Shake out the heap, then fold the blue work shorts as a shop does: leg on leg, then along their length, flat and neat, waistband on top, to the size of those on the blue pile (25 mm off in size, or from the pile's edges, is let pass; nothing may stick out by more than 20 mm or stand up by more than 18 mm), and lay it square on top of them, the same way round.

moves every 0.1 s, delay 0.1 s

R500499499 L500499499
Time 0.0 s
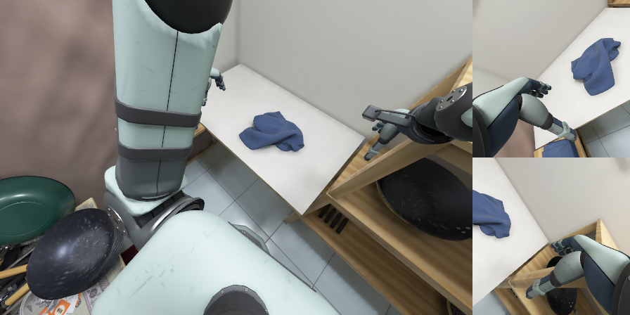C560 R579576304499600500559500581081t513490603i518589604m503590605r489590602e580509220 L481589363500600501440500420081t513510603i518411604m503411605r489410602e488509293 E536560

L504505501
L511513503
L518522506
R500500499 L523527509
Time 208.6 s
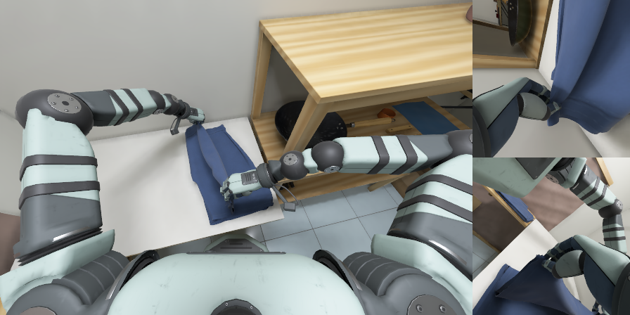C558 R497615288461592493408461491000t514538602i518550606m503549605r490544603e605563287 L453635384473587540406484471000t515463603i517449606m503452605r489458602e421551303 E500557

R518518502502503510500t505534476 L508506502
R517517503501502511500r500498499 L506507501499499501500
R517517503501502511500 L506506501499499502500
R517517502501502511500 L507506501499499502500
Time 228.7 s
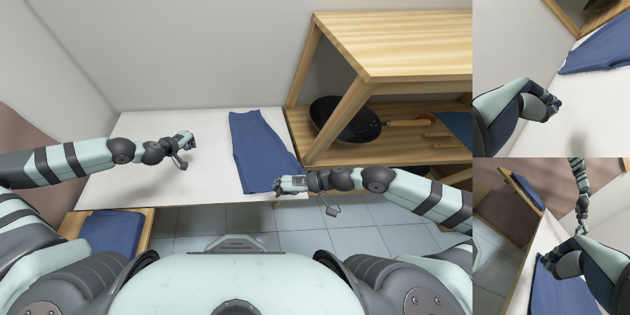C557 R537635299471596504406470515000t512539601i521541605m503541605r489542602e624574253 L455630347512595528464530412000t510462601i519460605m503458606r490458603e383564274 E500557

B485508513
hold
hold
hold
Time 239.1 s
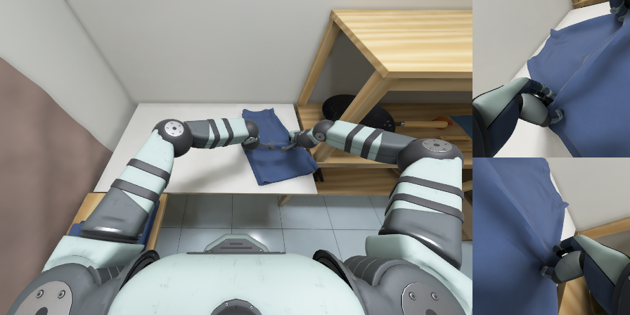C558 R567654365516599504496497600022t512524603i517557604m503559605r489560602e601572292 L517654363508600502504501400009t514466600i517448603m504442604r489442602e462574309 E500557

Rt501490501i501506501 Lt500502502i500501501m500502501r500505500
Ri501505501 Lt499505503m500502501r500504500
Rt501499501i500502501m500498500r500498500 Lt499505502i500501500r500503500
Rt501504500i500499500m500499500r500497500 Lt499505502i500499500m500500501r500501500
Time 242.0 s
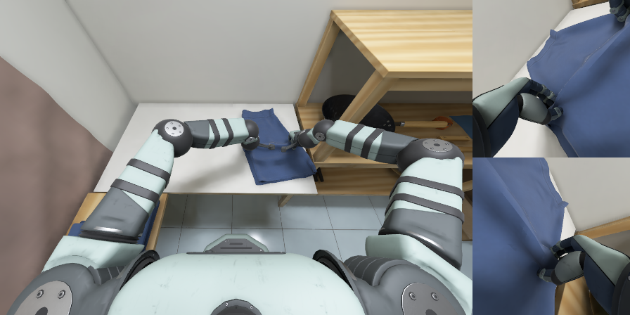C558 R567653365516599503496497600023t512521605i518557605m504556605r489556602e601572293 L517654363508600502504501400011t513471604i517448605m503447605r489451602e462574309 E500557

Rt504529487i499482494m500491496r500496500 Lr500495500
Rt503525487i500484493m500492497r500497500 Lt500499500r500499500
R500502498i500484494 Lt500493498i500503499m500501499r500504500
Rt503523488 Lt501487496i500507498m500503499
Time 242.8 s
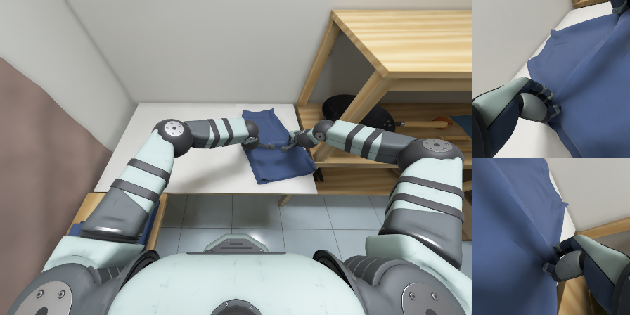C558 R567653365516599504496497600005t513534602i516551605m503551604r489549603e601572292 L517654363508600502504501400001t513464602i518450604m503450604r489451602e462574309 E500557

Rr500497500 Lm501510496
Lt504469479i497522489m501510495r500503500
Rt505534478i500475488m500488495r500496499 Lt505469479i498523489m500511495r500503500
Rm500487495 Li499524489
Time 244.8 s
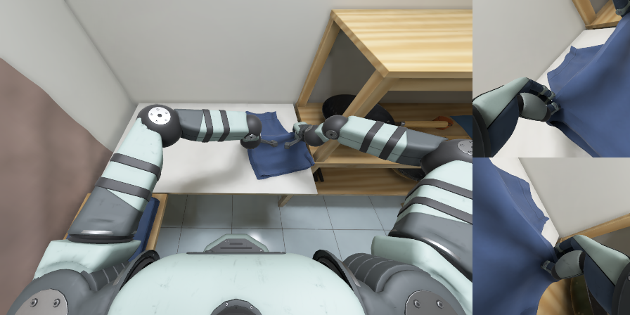C558 R566637365515597518496482598003t515534603i517551606m503549605r489544602e606566286 L516637363508598518504518402000t514463602i518450605m503452605r489455603e458563309 E500557

R499491499502500500500 L499491498
R499495499 L499495498501500500500
Rm501486493
hold
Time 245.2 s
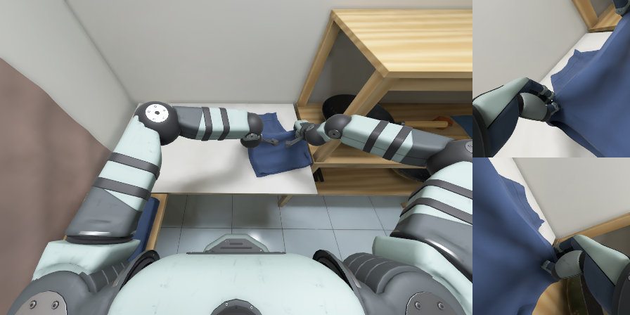C558 R566635365515597520496480598003t515534603i517551606m502549605r489543602e606565286 L516635363507598520504520402000t514463602i518450605m503452605r489455603e458562309 E500557

Rr501499500
hold
hold
R497493498502500500500r500499500 L497494499502500500500
R494487498504500500500e501500499 L494488498504500500500
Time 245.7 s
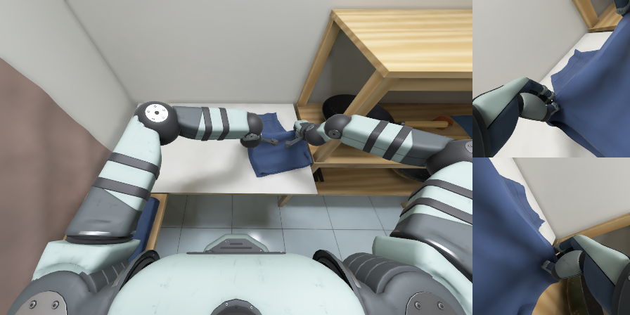C558 R566635365515597520496480598002t515534603i517551606m501548605r490542602e606565286 L516635363507598520504520402000t514463602i518450605m503452605r489455603e458562309 E500557

R492484499505500500500t504536475i499471485e501501499 L492485498505500500500
R492485498505500500500e500499500 L492485498505500500500e492495500
R493485498505500500500 L492485499505500500500e492496500
R493485499505500500500 L492485499505500500500
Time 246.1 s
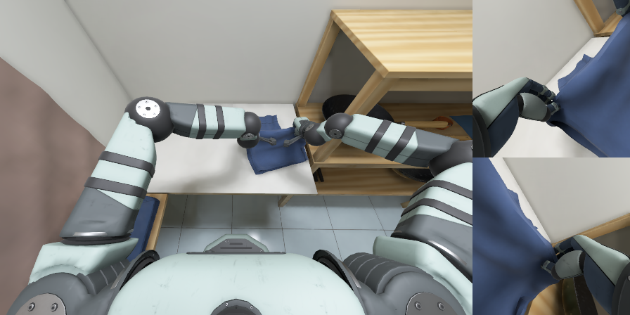C558 R563628365515595528496473596002t515534603i517551606m501547605r489542602e607564285 L513628363507596527504527404000t514463602i518450605m503452605r489455603e454558309 E500557

R493485499504501500500 L493485498505500500500
R493484499504501500500 L493485498505500500500
R493485498505500500500 L492485498505500500500
R492485498505500500500 L492485498504500500500
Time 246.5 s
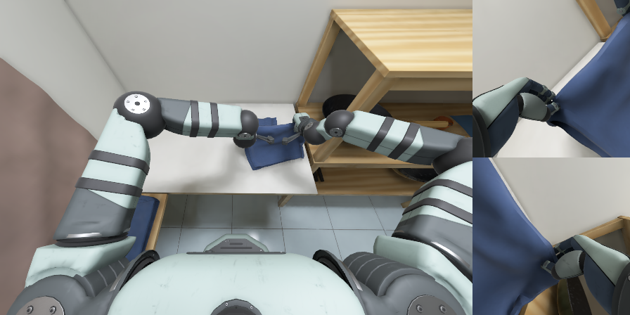C558 R561623365515593532496468595002t515534603i517551606m501547605r489542602e607563285 L510623363507594533503533406000t514463602i518450605m503452605r489455603e453556308 E500557

R492485498505500500500 L492485498504500501500
R493484499505500500500 L492485499505500501500
R495485499504500500500 L495485498505500500500t505467477r500502499
R497483499504500501500 L497484498504500500500
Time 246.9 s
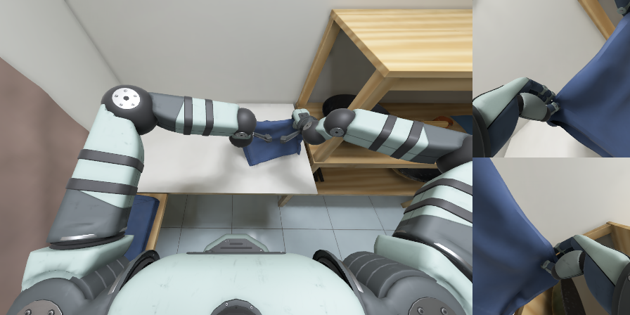C558 R559617365515591539496461592002t515535603i517552606m501547605r489542602e606560285 L508617363506591540503540408000t514463602i518450606m503452605r489455603e450551307 E500557

R498483498504500501500 L498483498504500500500
R498483498505500500500 L497483498504499500500i498526487e504485495
R497483498505500500500 L497484498504499500500e505484494
R497482499504500500500 L498484498504500500500e505483493
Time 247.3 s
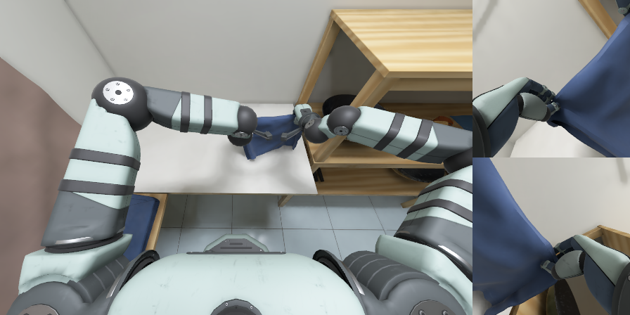C558 R558610365514588545496455589002t515535603i517552606m501548605r489542602e607559283 L507610363506589545504545411000t514462602i518450606m503452605r489456603e451546305 E500557

R498483498504500500500 L497484498504500501500t505466477e505484492
R498483498504500500500 L497483498505500500500e504485493
R498483498504500500500 L498484498504500500500m501513493r501502499e505485492
R497483499504500500500t504536476 L498483498504500500500i498527486e506484491
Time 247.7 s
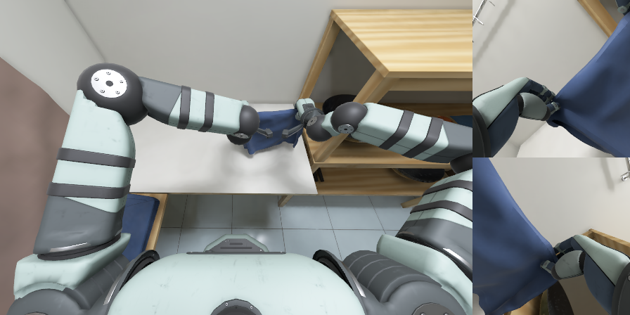C558 R558604365514586549496451587002t515535603i517552606m501548605r489542602e608557282 L507604363506587550503550413000t514462602i518449606m503452605r489456603e453541303 E500557

R497483499504500500500 L497484498504500500500e504487492
R498483498505500500500 L497483498504500500500m500514493
R498483498505501500500 L497484499504500500500t505466476
R498483498504501500500 L498483498504500501500e503490493
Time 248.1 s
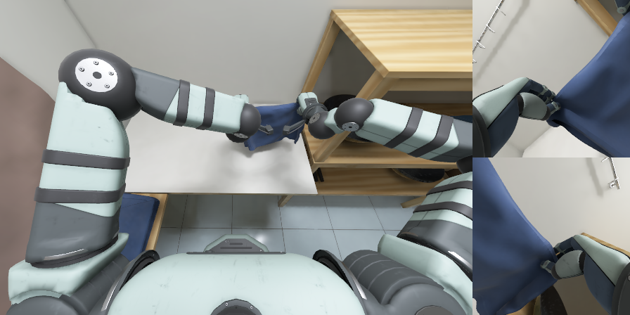C558 R557597365514582555497445583002t515535603i517552606m501548605r489542602e608555281 L506597363506583555503555416000t514462602i518449606m502452605r490456602e454534299 E500557

R497483499504500500500 L498484498504500501500r500502500e506486490
R497483498504500500500e501500498 L498483498505500500500e505487490
R497483498504500500500 L498483498505500500500
R497483498504500500500 L497483498504500500500
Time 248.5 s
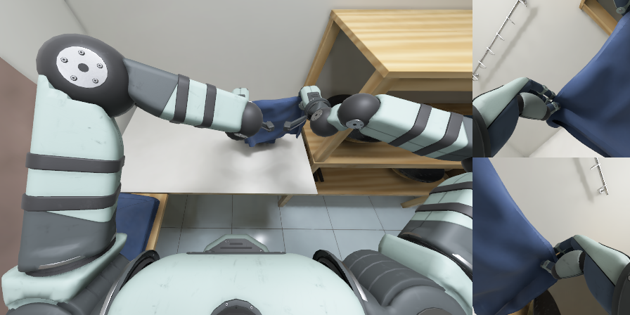C558 R556590365514579559497441580002t515535603i517552606m501548605r489542602e608554281 L506590363506580560503560420000t514462602i518449606m502452605r489457603e455529295 E500557

R497482499505500500500 L496484499504500500500e502491492
R497483498505500500500 L496484498504500500500e506488489
R498483498504500501500r500499500 L498484498504500500500e505489490
R498483498504500501500 L498483498504500500500e502493494
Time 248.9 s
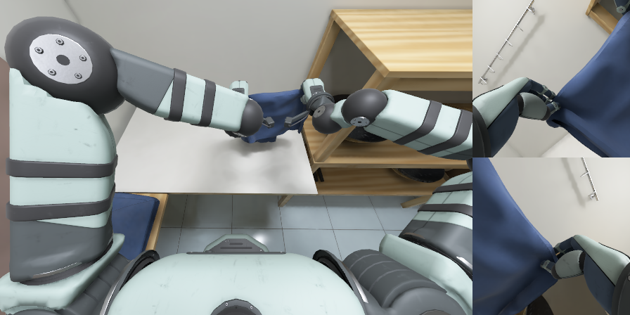C558 R556584365514576564497436577002t515535603i517552606m501548605r489542602e608552280 L505584363506576564503564423000t514462602i518449606m502452605r489457603e457524291 E500557

R498483498504500500500 L498484498505500500500
R497484498504500500500 L497484498504500500500
R497489498503500500500 L498489498503500500500
hold
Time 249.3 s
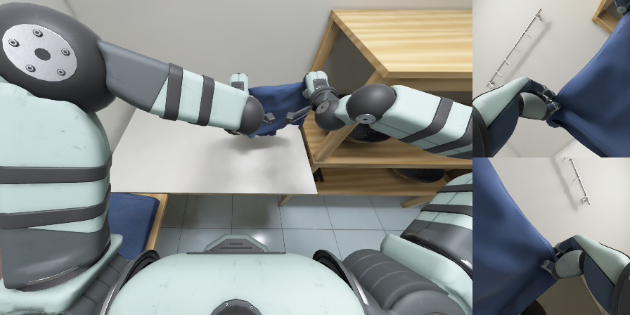C558 R555578365513572568497432573002t515535603i517552607m501548605r489542602e608551279 L504578363506573568503568427000t514462602i518449606m502452605r489457603e456522289 E500557

hold
hold
R499499499
hold
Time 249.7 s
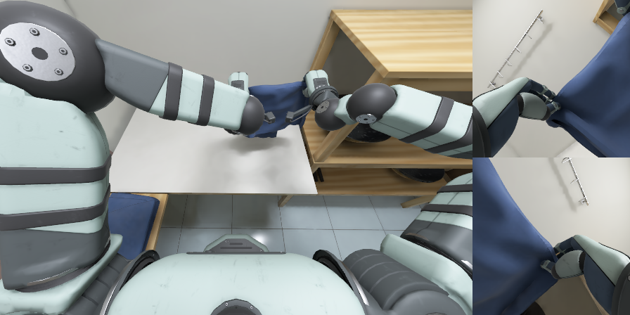C558 R555578365513572568497432573002t515535603i517552607m501548605r489542602e608551279 L504578363505573568503568427000t514462602i518449606m502452605r489457603e456522289 E500557

hold
hold
hold
hold
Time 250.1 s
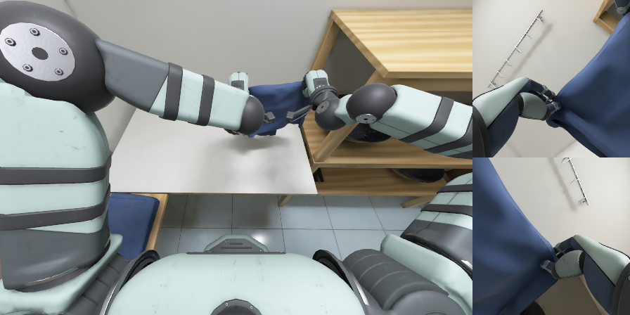C558 R555578365513572568497432573002t515535603i517552607m501548605r489542602e608551279 L504578363505573568503568427000t514462602i518449606m502452605r489457603e456522289 E500557

R498498498 L498499498
hold
hold
hold
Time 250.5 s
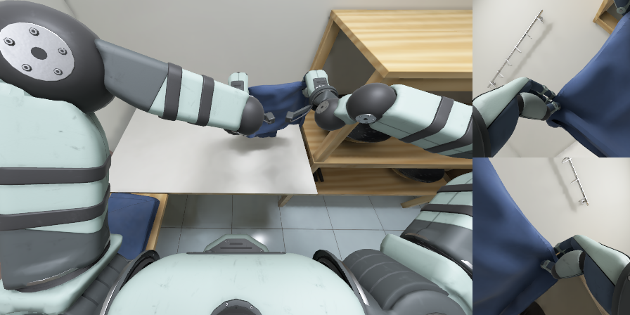C558 R555578365513572568497432573002t515535603i517552607m501548605r489542602e608551279 L504578363505573568503568427000t514462602i518449606m502452605r489457603e456522289 E500557

hold
hold
hold
B500500503
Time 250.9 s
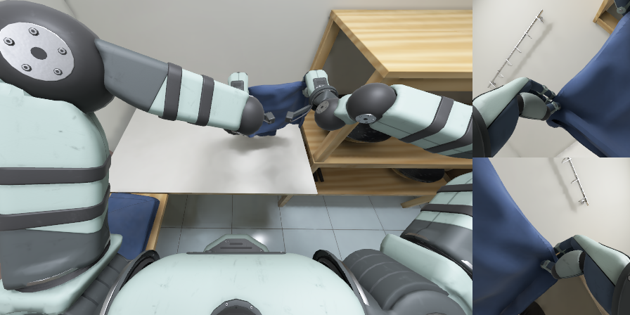C558 R555578365513572568497432573002t515535603i517552607m501548605r489542602e608551279 L504578363505573568503568427000t514462602i518449606m502452605r489457603e456522289 E500557

B500501511
B500501523
B501502536
B501502548
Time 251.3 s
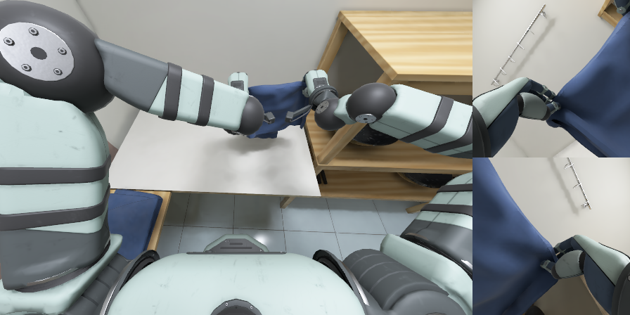C558 R555578365513572568497432573002t515535603i517552607m501548605r489542602e607551280 L504578363505573568503568427000t514462602i518449606m502452605r489457603e456522289 E500557

B501503558
L498499499 B500504567
B500504573
B501504578
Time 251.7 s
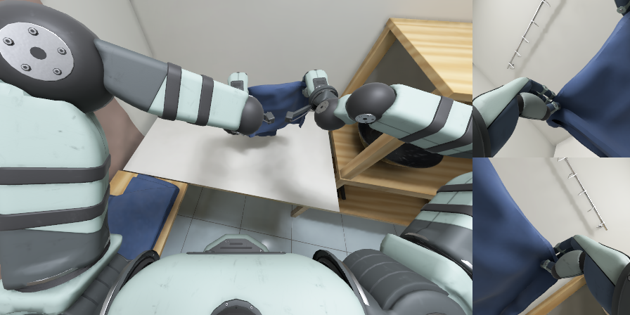C558 R555578365513572568497432573002t516536603i517552607m501548605r489542602e609551276 L504578363505573568503568427000t514462602i518449606m502452605r489457603e458522290 E500557

B501504580
B501504581
B501504579
B501504575
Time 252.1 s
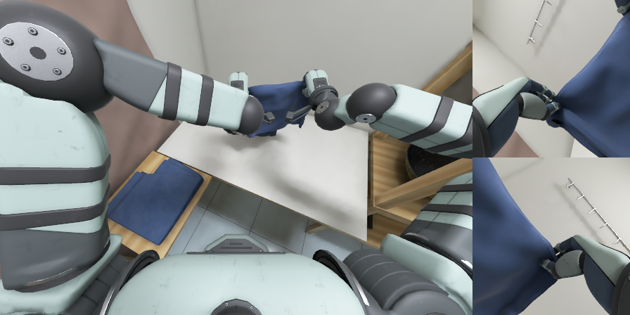C558 R555578365513572568497432573001t516536603i517552607m501548605r489542602e608551279 L504578363506573568503568427000t514462602i518449606m502452605r490457603e456522289 E500557

Ri499469485 B500504569
B500504561
B501503552
Ri499469484m503487493r500499500 B501502541
